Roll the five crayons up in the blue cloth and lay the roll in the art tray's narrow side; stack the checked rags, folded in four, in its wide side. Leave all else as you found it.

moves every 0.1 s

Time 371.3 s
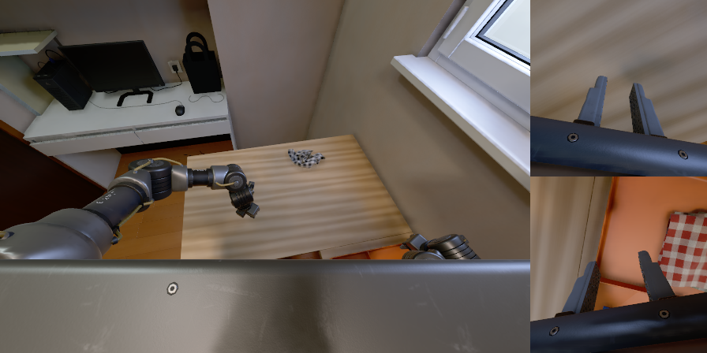C558 R632672279523596515561498421046e561641226 L481696324504600506585500448028e422603315 E500558

R488491533502486496500
R488491532502486496497
R488491530502487497500
R488492528502487496500
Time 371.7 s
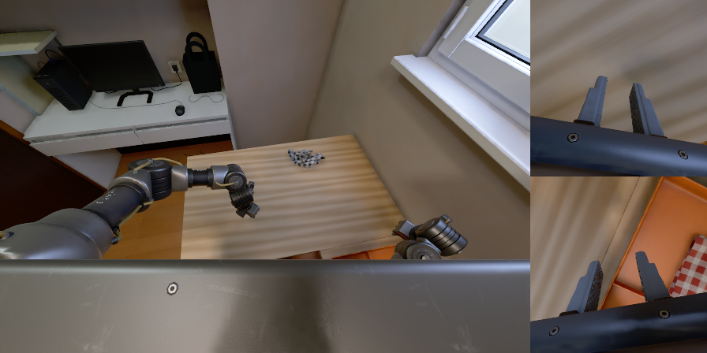C558 R627668291525595521575495434040e563641227 L481696324504600507585500448028e422603315 E500558

R489492527502487495500
R489492524501487495500
R489491523501487495500
R489491523502487495500
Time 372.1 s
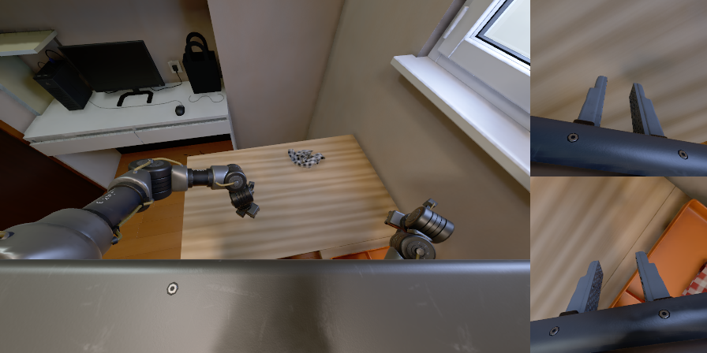C558 R622665302527592527585490448040e566641227 L481696324504600506585500448028e422603315 E500558

R490492523502488494500
R489492523502488494497
R489492522502487494500
R489491523502487495500
